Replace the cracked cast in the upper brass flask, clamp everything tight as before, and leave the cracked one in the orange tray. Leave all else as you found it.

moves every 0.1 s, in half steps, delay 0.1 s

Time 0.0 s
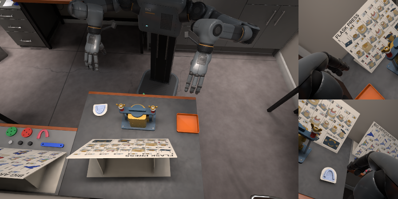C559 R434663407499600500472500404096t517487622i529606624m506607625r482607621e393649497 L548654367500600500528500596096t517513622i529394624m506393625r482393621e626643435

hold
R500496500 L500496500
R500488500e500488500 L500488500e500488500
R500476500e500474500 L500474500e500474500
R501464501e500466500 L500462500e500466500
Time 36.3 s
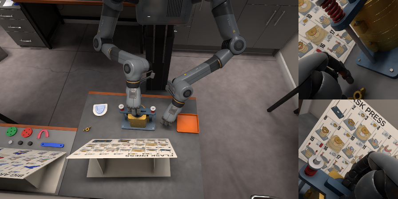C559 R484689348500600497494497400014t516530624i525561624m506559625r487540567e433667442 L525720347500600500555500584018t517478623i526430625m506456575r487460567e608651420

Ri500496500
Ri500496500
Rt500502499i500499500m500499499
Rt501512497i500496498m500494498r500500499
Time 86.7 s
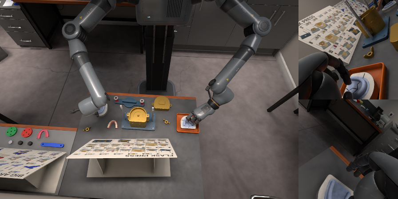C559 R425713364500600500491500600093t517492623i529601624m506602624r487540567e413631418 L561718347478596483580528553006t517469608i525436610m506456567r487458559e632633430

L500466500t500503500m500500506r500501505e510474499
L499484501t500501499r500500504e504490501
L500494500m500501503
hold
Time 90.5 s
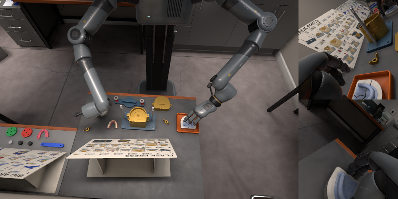C559 R425723364500600500492500600074t517502623i528592624m506593624r487541557e417635416 L561712347478596484580528553086t517507623i529397625m506412625r485424622e634627430

Lm500490500r499489498
Lm500494500
hold
hold
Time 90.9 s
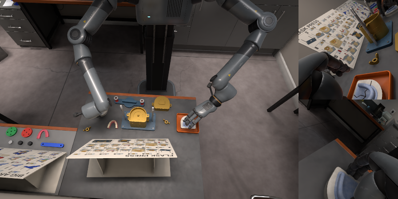C559 R425723364500600500492500600074t517502623i528592624m506593624r486542556e417635416 L561712347478596484580528553096t517512622i529398625m506393625r482394622e634627430

hold
R501490501 L494500506500494497500t500499501i500497499m500502500r500502500
R503482503501500499500 L484500513501488496500e504502507
R504470501501504499500 L466498525503486497500e499556542
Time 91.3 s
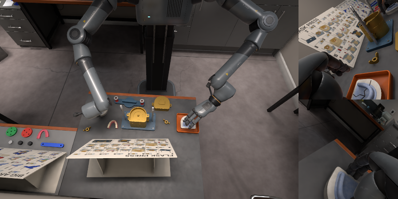C559 R425722364500600500492500600074t516502623i528592624m506593624r486542556e417635416 L560712347480596483579526555096t517512622i529398625m506394625r482394621e634625429

R507460499500510500500 L457500533504478496500
R510454499500514500500 L461498532504472493500
R516446496500524500500 L454498536506466492500
R526432492500542500500 L436500546509458492500
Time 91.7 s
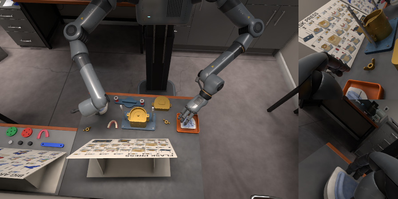C559 R427713364500600500501500600074t516502623i528592624m506593624r486542556e414632417 L551711354486598485570521568096t517511622i529397625m506395625r482395621e632642441

R534422489500556500500 L424500554511450492500
R537418489501562499500e477468508 L420498558511448492500
R538418491501562499500 L419498560513448493500
R538418491500562500500 L420498558514450495500
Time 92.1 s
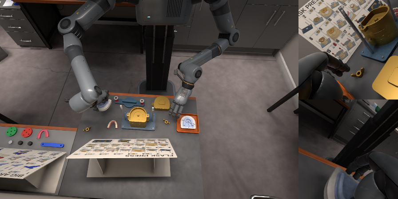C559 R434697362500600499541501591074t516502623i528592624m506593624r486542556e410627419 L536711366496599490541511590096t517511622i529397625m506395625r482395621e615664454

R538418491501562499500 L426498553513456496500
R538418488501562499500 L436500546511464497500
R538418488501562499500 L454508533509474497500
R540418489499562499500 L476520518506486497500
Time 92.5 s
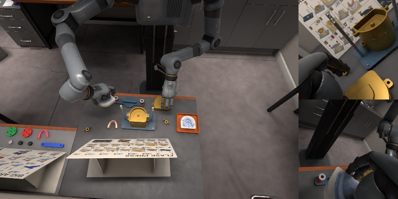C559 R443679359499600500577501563074t516502623i528592624m506593624r486542556e404620423 L521711376499600499511502599096t517511622i529397625m506395625r482395621e594675459

R540424489499562499500e474458531 L490520507
R540434489501562499500 L497510503500498500500
R540448489501562499500
R540462489499562499500
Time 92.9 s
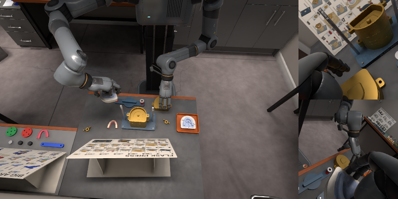C559 R452663357499600500599501516074t516502623i528592624m506593624r486542556e398611431 L519714378500600500506500600096t517511622i529397625m506395625r482395621e590676459

R537476489499562499500
R537490489500562500500
R540496489500562500500
R541498488497562500500
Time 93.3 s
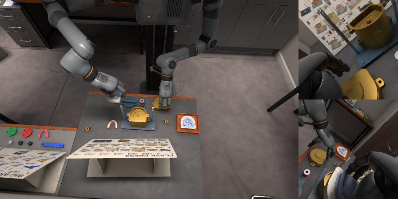C559 R459660355499600501597501476074t516502623i528592624m506593624r486542556e396607435 L519714378500600500506500600096t517511622i529397625m506395625r482395621e590676459

R540500489497562500500
R537500489500562500500
R540500489499562499500
R541498488497562500500
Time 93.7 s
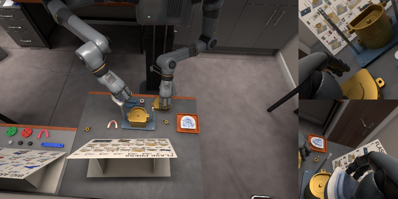C559 R467660353499600501576501435074t516502623i528592624m506593624r486542556e395605438 L519714378500600500506500600096t517511622i529397625m506395625r482395621e590676459

R541498488497562500500
R541498488497562500500
R541500491499560501500
R540502489499560501500
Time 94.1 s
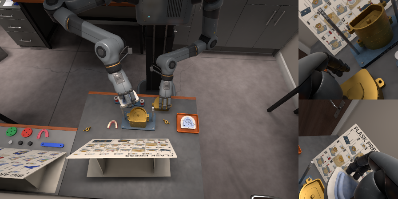C559 R477660350500600501533501406074t516502623i528592624m506593624r486542556e399613430 L519714378500600500506500600096t517511622i529397625m506395625r482395621e590676459

R537524489499558501500e539550448
R533554490499550501500
R524582493499536501500
R514598497499518501500
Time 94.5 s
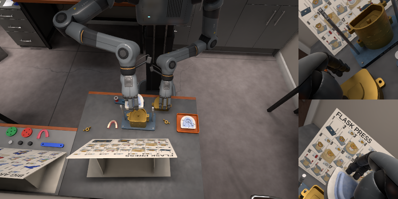C559 R483668348500600501499501400074t516502623i528592624m506593625r486542556e405622423 L519714378500600500506500600096t517511622i529397625m506395625r482395621e590676459

R504600501 L499500501
R500592503
R500574503e508526509
R501552501
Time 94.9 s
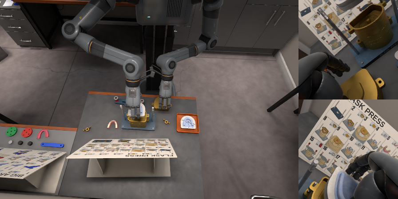C559 R484688348499600501495501400074t516502623i528592624m506593625r486542556e410633423 L519714378500600500506500600096t517511622i529397625m506395625r482395621e590676459

R501530499
hold
R499500501
hold
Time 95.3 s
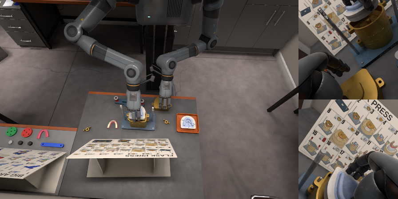C559 R484694348499600500495500400074t516502623i528592624m506593625r486542556e411636423 L519714378500600500506500600096t517511622i529397625m506395625r482395621e590676459

hold
R501500501
R501506501500502500500
R501510501
R501510501500502500500
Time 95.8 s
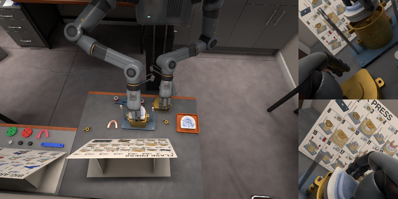C559 R484695348499600500494500400074t516502623i528592624m506593625r486542556e411636424 L519714378500600500506500600096t517511622i529397625m506395625r482395621e590676459

R504510501499502501500
R503510503499502501500
R501510501
R500508500
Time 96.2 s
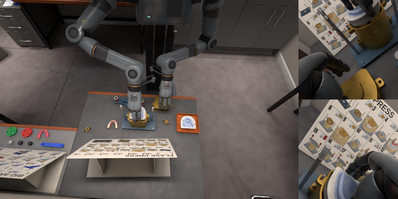C559 R485697348499600500493500400074t516502623i528592624m506593625r486542556e412638424 L519714378500600500506500600096t517511622i529397625m506395625r482395621e590676459

R500508500
R500508500
R500508500
R501508501
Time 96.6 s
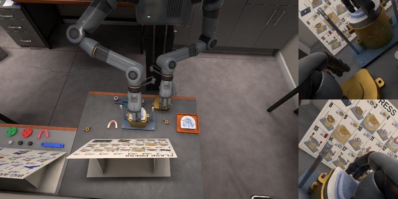C559 R485699348499600500493500400074t516502623i528592624m506593625r486542556e413639424 L519714378500600500506500600096t517511622i529397625m506395625r482395621e590676459

R500508503
R499508501
hold
R500498500
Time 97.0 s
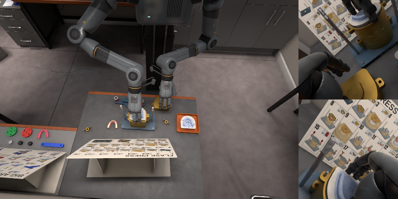C559 R485701348499600499493499400074t516502623i528592624m506593624r486542556e413640424 L519714378500600500506500600096t517511622i529397625m506395625r482395621e590676459

hold
hold
hold
hold
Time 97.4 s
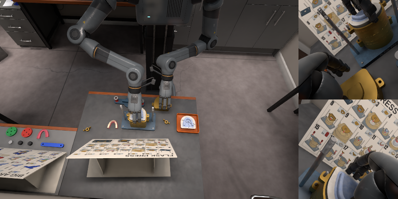C559 R485701348499600500493500400074t516502623i528592624m506593624r486542556e413640424 L519714378500600500506500600096t517511622i529397625m506395625r482395621e590676459

hold
R500500500t501512501i499493501m500494500
Rt501505500i500497500m500498500
Rt500499500i500501500m500501500
R500498500t500499500
Rt500499500i500502500m500502500
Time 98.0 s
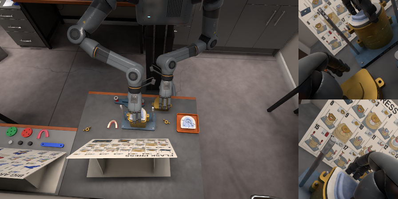C559 R485701348499600500493500400075t517501623i528593624m506593624r486542556e413640424 L519714378500600500506500600096t517511622i529397625m506395625r482395621e590676459

Rt500497500i500503500m500503500r500500501
Rt500492500i501507500m500508500r500499505
Rm500506500
Rr500499505
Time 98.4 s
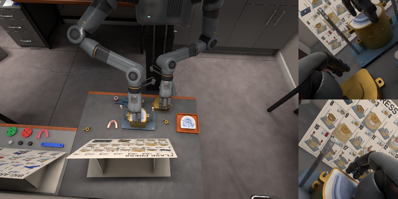C559 R485701348499600500493500400083t516498623i528597624m506597625r487542558e413640424 L519714378500600500506500600096t517511622i529397625m506395625r482395621e590676459

Rr500499505
Rr500499505
hold
Rr500500502
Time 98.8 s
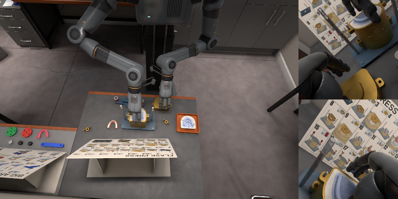C559 R485701348499600500493500400092t516493623i529601624m506601624r487540564e413640424 L519714378500600500506500600096t517511622i529397625m506395625r482395621e590676459

R500498500
hold
hold
hold
R500488500
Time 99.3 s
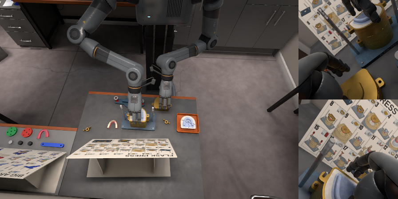C559 R485701348499600500493500400092t516493623i529601624m506601624r487540566e413640424 L519714378500600500506500600096t517511622i529397625m506395625r482395621e590676459

R500478500
R500472500
R501474501
R500482500
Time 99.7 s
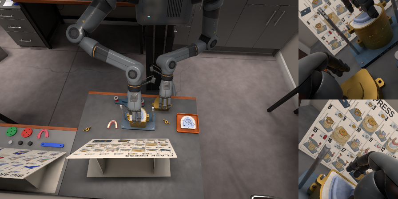C559 R485697348499600500493500400092t516493623i529601624m506601624r487540566e412638424 L519714378500600500506500600096t517511622i529397625m506395625r482395621e590676459

hold
hold
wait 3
Ri500501500m500494500
Rt500498500i500502500m500476494
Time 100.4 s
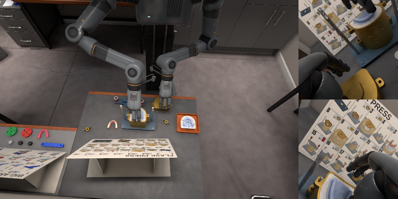C559 R485694348499600500493500400092t516493623i529601624m506601624r487540566e412638424 L519714378500600500506500600096t517511622i529397625m506395625r482395621e590676459

Rt500496499i500504500m500453476
Rt500495499m500451456
Ri500502500m500468461
Rt501498499i500501500m500489477
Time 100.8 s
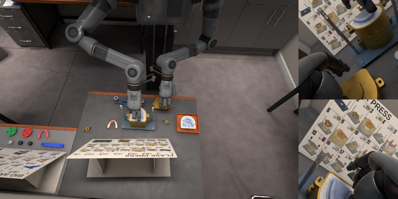C559 R485694348499600500493500400074t516489623i529605624m506555602r487540566e412638424 L519714378500600500506500600096t517511622i529397625m506395625r482395621e590676459

Rm500497493
Rm500500494
hold
Rm500500497
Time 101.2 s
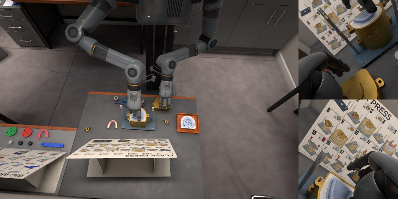C559 R485694348499600500493500400070t517488622i529605624m506544578r487540566e412638424 L519714378500600500506500600096t517511622i529397625m506395625r482395621e590676459

hold
Rt500502501
R494494500500498500500t500513502i500494501
R487486498500494500500t500519502i499489501
R480474497500488500500i499487501
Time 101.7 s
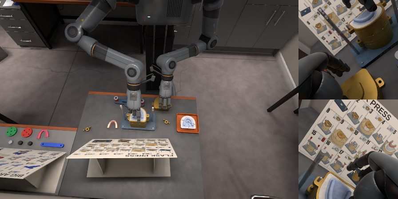C559 R484694348499600500494500400062t517494623i529602625m506544575r487540566e412637424 L519714378500600500506500600096t517511622i529397625m506395625r482395621e590676459

R472464494500482500500t500511500i499488500
R465454493500478497500t500511500i499488500
R458448491501476499500t500514500i499488500
R455444491500472500500t500514500i499488500e463432522
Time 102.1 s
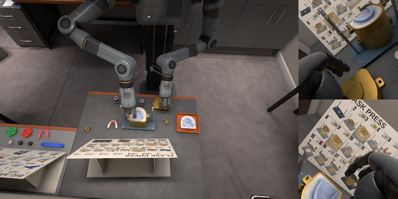C559 R477685347500600500508500400037t517511624i527586625m506544575r487540566e405630427 L519714378500600500506500600096t517511622i529397625m506395625r482395621e590676459

R453442490500470500500i499488500e466424522
R446456488501466499500t500507500i499488500
R441476488501462499500t500506500i499489500
R439502487501464499500t500501499i500495499m500500499
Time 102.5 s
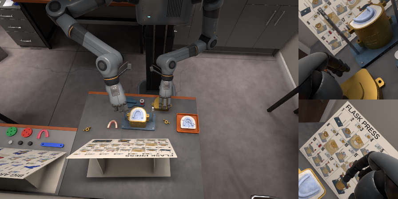C559 R467675344499600500532500405018t517523624i526571625m506544575r487540566e398615432 L519714378500600500506500600096t517511622i529397625m506395625r482395621e590676459

R446526488500468500500t501511497i499487497m500500497r500500498
R455546491500472500500t499500500i500499500m500501500r500500501
R461560491500474500500t500508499i499492499m500500499r500500499
R465570493500476500500t499497501i500504501m500500502r500500501
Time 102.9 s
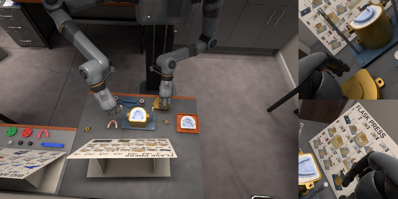C559 R455681342500600500553500415008t517529623i525562624m506544574r487540566e396609435 L519714378500600500506500600096t517511622i529397625m506395625r482395621e590676459

R466570494500478500500t500503499i500496499m500499500
R468572495500480500500t500497501i501504501m500500501
R469570494500480500500
R469570494500480500500
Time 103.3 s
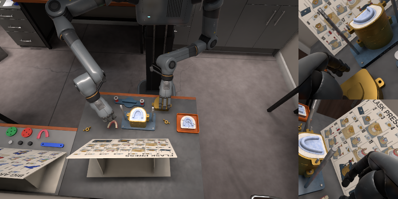C559 R448697341500600500566500425007t517529623i525562624m506544574r487540566e398614433 L519714378500600500506500600096t517511622i529397625m506395625r482395621e590676459

R470566493500480500500
R473560495500482500500
R477554497500486500500
R484544498500490500500
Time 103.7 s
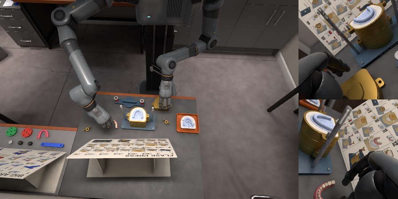C559 R442711339501600500576500435010t517528624i525565625m506544575r487540566e401622429 L519714378500600500506500600096t517511622i529397625m506395625r482395621e590676459

R493534499
R497520500499498501500
hold
R500500500
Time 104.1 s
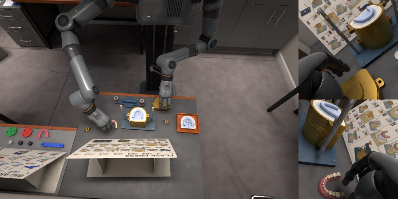C559 R440717339501600500578500438010t517528624i525565625m506544575r487540566e404627428 L519714378500600500506500600096t517511622i529397625m506395625r482395621e590676459

hold
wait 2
R501504499500496500500
R501508499500492500500
R501516499501494501500
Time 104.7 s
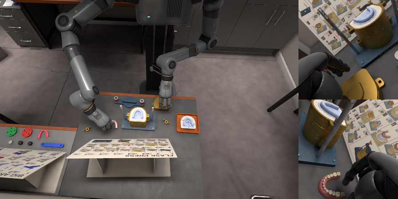C559 R440718339500600500579500438010t517528624i525565625m506544575r487540566e404628428 L519714378500600500506500600096t517511622i529397625m506395625r482395621e590676459

R501522499e510508490
R500524500500498500500e510510490
R501520501
R501512501
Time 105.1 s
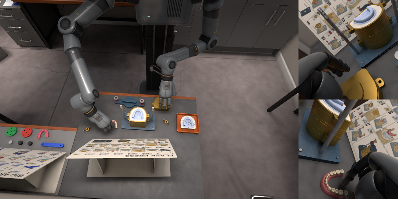C559 R440722338500600500581500441010t517528624i525565625m506544575r487540566e406630426 L519714378500600500506500600096t517511622i529397625m506395625r482395621e590676459

hold
hold
R500500500t500504500i500498500
Rt500506500i500496500
Ri500496500
